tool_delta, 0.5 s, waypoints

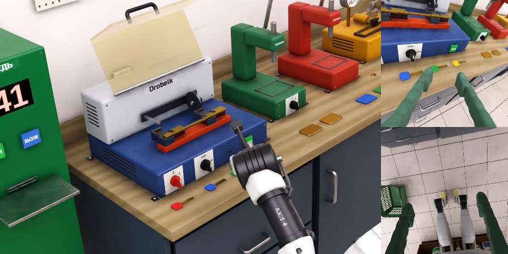R 518 766 1437, 0 100 0, 76 0 65, 124. L 81 851 1421, -3 47 88, 98 -16 12, 47. Camera 962, -4 47 88, 100 8 0

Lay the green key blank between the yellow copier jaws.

R500500500500500500500 L509484617500458536500
